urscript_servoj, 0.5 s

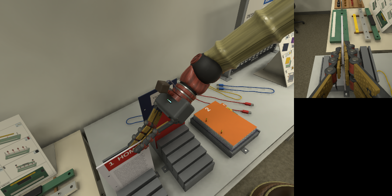R joints -38 15 52 66 91 39 59, 535 619 261, 7 85 -52, 100 -8 0, 3. Torso joints 261. Base. Camera 304 688 630, 67 -36 -65, -58 -80 -15
servoj([-0.6658, 0.2575, 0.9071, 1.1496, 1.5969, 0.6790, 1.0263])
rq_move(249)
set_torso([0.261])
set_base([0.000, 0.000, 0.0000])

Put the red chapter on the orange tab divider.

servoj([-0.5701, 0.1493, 0.8008, 1.2997, 1.4250, 0.8057, 1.2705])
rq_move(255)
